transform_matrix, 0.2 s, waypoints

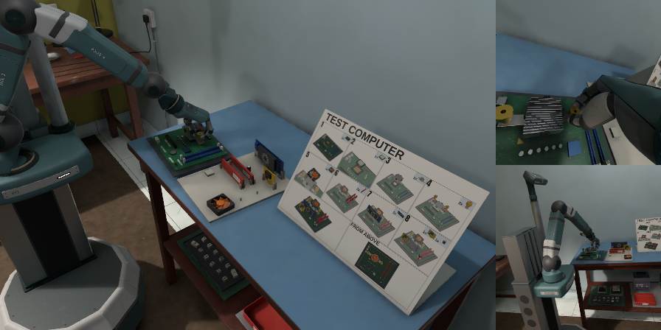R 250 524 67, -18 15 -97, 64 76 -1, 11, tips 15 33 125, 21 61 126, 4 57 123. Base. Camera 1206 -12 735, -64 49 -59, 61 79 0
matrix: -0.743 0.644 -0.183 0.250 0.628 0.765 0.145 0.524 0.234 -0.007 -0.972 0.067; gripper: 0.011; thumb: 0.015 0.033 0.125; index: 0.021 0.061 0.126; middle: 0.004 0.057 0.123
base: 0.000 0.000 0.000

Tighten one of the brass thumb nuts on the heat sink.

matrix: -0.745 0.642 -0.181 0.251 0.624 0.767 0.148 0.524 0.234 -0.003 -0.972 0.068; gripper: 0.000; thumb: 0.016 0.040 0.123; index: 0.021 0.056 0.124
